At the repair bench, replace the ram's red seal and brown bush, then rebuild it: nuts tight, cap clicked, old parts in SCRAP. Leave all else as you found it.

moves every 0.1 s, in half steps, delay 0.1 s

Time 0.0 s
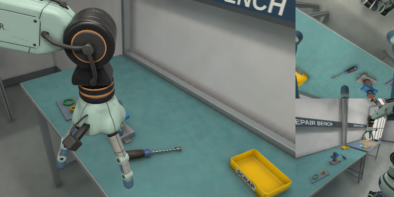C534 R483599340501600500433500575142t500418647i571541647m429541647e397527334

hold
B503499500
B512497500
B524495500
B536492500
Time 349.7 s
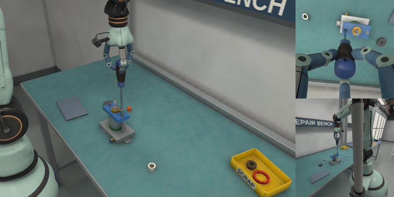C534 R482604449502600501475499597026t500479645i518511645m482510645e410525401

R501504502500532500500
R500498500500518500500
R500498500500506500500
hold
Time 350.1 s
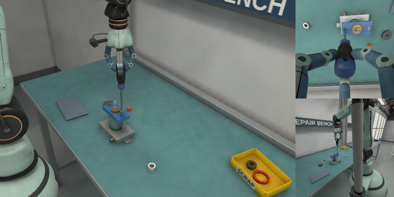C534 R482605449502600501492499600026t500479645i518511645m482510645e411525401

hold
Rt500512495i484492492m515490492
Rt500499500i499500500m501500500
Rt500498500i502501500m498501500
Rt500496500i503502500m497502500
Rt500495500i505503500m494503500
Rt500494500i506503500m494503500
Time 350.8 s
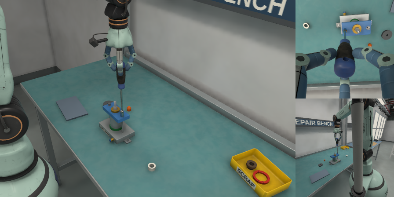C534 R482605449502600501493499600032t500476646i521512646m480512646e411525401

Ri504502500m496502500
Rt500498501
Ri501501501
hold
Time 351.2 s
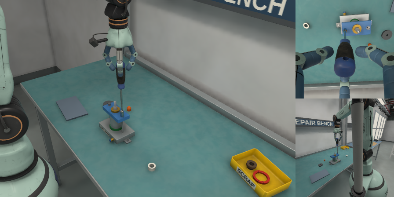C534 R482605449502600501493499600043t500470646i525514646m475515646e411525401

hold
R500500500499500503500
hold
R503502501501496502500
hold
R500500500
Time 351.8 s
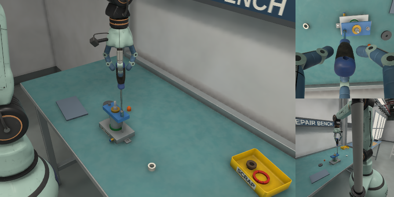C534 R483605449500600501492499600044t500470647i526515647m474515646e411525401

hold
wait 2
Rt500512500i489494500m509495501
hold
Rt500508500i492496499m507496500
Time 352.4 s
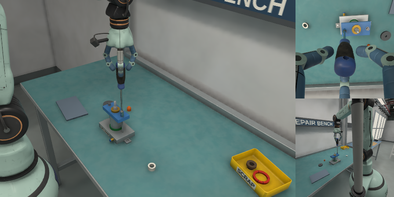C534 R483605449500600501491499600040t500473647i525514647m476514647e411525401

Rt500506497i491494495m508495496
Rt500512493i483489490m516491490
Rt500516491i479487487m521488487
Rt500517491i478487487
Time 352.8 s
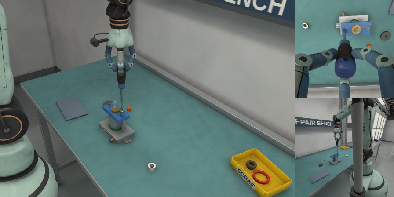C534 R483605449500600501491499600027t500479646i519511646m481511646e411525401

hold
Rm521488488
hold
R500498500500524500500
R500498500500568500500
R500500500499576498500
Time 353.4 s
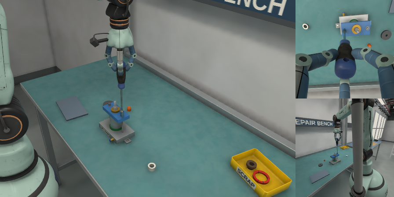C534 R483605449500600501493499600027t500479646i519511646m481511646e411525401

R500498500500542500500t500519490i472490484m520484486
R500498500500512500500t500521489i466491481m518481485
Rt500523488i462492478m519478483
hold
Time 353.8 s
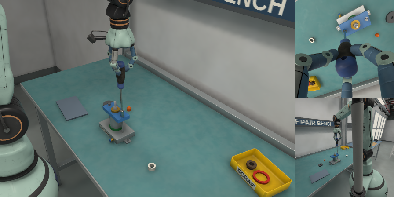C534 R483605449500600501532499595026t500480645i524505646m487514645e411525401

R498498501500518500500i462493479m518477483
R500498500500548500500i462494479m518476483
R500498500500552500500
R500498500500530500500t501522488i461495478m517475483
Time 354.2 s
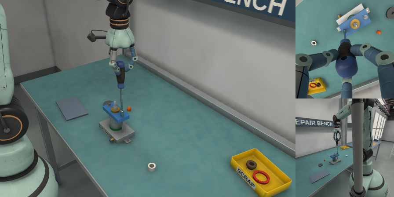C534 R483605449500600501546499589026t500480645i523506646m487513645e411525401

hold
hold
Rt501522488i460496478m517474483
hold
Rt501522488i460497478m516473483
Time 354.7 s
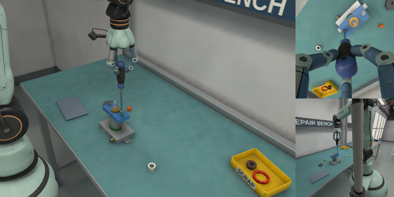C534 R483605449500600501556499583026t500480645i523506646m486513645e411525401

R498496501t501522487i460497477
Rt501522488i460497477m517473482
Rt502522488
Rt502522488
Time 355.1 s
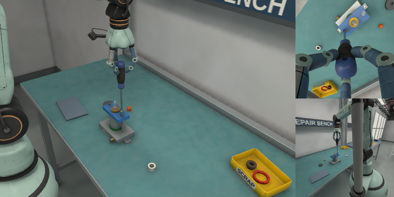C534 R483605449500600501556499583026t500480645i521508646m484512645e411525401

Rt502522488m520473481
R500496500500516500500t502522488
R500496500500536500500t502522488
R500496500500538500500t502522488i462496477
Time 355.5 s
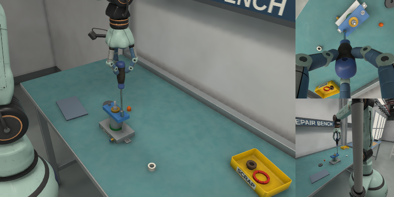C534 R482605449500600501561499579026t500480645i520509646m483511646e411525401

R500496500500522500500t502522488i461496477
Rt502522488
Rt502522488m520473481
Rt502522488
Rt501512495i479493490m512486492
Rt500501500i499500500m501500500
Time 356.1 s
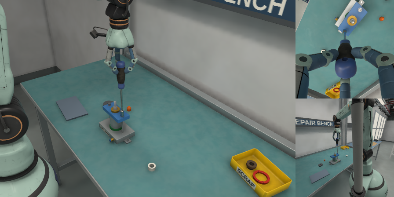C534 R482605449500600501570499571026t500480645i520509646m483511646e411525401

Rt500498500i502501500m498501500
R500498500t500496500i502503500m496501500
Rt500493500i504505500m493502500
Rt500493500i504506500m493502500
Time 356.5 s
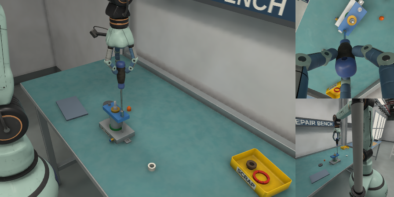C534 R483605449500600501571499570031t500478646i523509647m482513646e411525401

Ri502504500
Rt500498500
hold
hold
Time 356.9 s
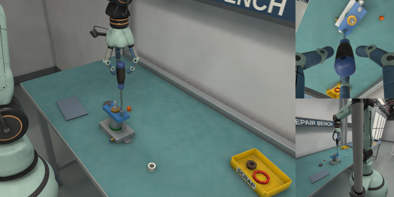C534 R483605449500600501571499570044t500470646i526515647m474515646e411525401

hold
R502502499
R503502501500490500500
R501500502500472500500
R500500500500468500500
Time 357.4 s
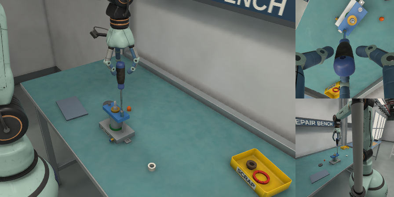C534 R483605449500600501567499574044t500470646i526515647m474515646e412525401

R499500498500482500500
hold
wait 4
R500502500
hold
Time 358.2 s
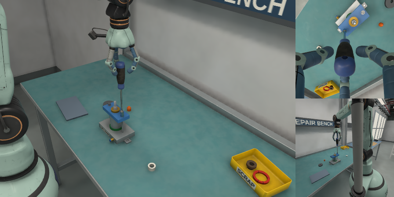C534 R483605449500600501558499581044t500470646i526515647m474515646e411525401

hold
hold
Rt500510501i495497500m509495501
hold
Rt500505500m504498500
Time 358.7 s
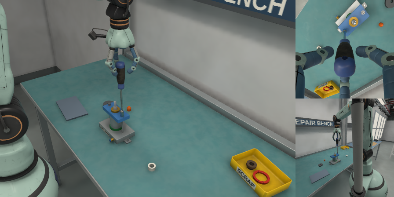C534 R483605449500600501558499581041t500472647i525514647m475514647e411525401

Rt500503500i495497500m503498500
Rt500505498i495498498m506497497
Rt500511496i489494495m513492494
Rt500514493i484491491m518490490
Rt500510496i488493495m513493494
Rt500509496i489494495
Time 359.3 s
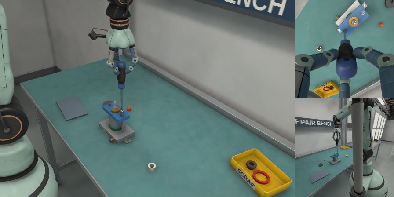C534 R483605449500600501558499581027t500481646i520512646m482510646e411525401

hold
hold
R500498500
R500490500
R500478500
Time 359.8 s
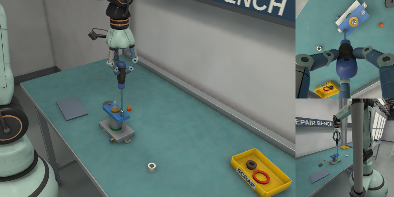C534 R483605449500600501558499581027t500481646i521512646m482511646e411525401

R504468500500504500500
R510462497504510503500
R518476496512524505500t500510496i487493494m514492494
R529502495519542511500t500511495i486492493m515491492
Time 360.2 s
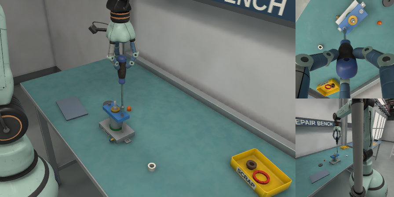C534 R484599448500600502561499579027t500481646i521512646m482511646e411525401

R535524494521554516500t500512494i484491492m517491491
R534532492523558520500t500512495
R530532492522558522500m516491492
R528530493521556525500m517490491
